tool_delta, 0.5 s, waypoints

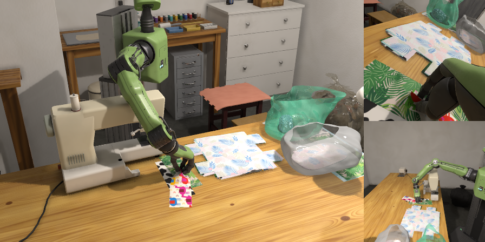R -15 853 1233, -9 99 13, 90 3 44, 0, tips 16 36 124, 22 52 125, 4 50 123, -12 51 120. Camera 1649, -1 46 89, 100 1 0

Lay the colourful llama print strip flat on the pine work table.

R501483503500502498540t498487501i498522500m501526503r501525500
